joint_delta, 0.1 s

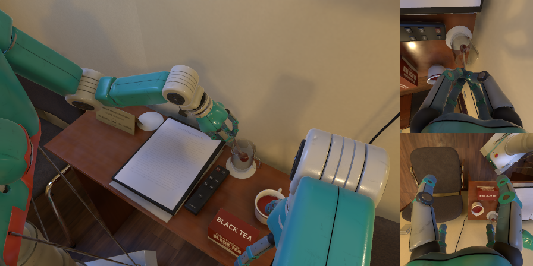R joints 81 47 -68 85 91 -92 -36, 519 -198 1066, 0 0 -100, 0 100 0, 126, tips 0 -73 123, 72 0 123, 0 72 123, -72 0 123. L joints 27 15 -23 98 12 -83 -55, 544 172 903, 55 -9 -83, 0 99 -11, 0, tips 0 2 121, 5 0 122, 0 -7 122, -7 0 122. Torso joints 529. Camera 369 -325 1517, 12 64 -76, 98 -21 -2

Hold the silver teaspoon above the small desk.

L493492509487485505528500t499483488i472492476m496538456r540499444
